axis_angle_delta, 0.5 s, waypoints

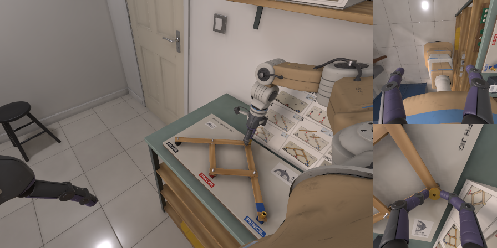R 314 -597 68, -1 0 -100, 24 -97 0, 20, tips 0 -19 145, 0 17 146. L 283 48 350, -1 0 -100, 0 -100 0, 126, tips 0 75 146, 0 -74 147. Base. Head -40 42. Camera 81 -58 636, 57 -48 -67, -64 -77 0

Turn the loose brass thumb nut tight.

right position: 0.0 0.0 0.0; rotation: -0.18 0.04 0.98 0.2; gripper: 2.6; thumb: 0.0 -0.4 0.0; index: 0.0 0.4 0.0
left position: 0.0 0.0 0.0
base: 0.0 0.0 0.0
head: 0.1 0.0
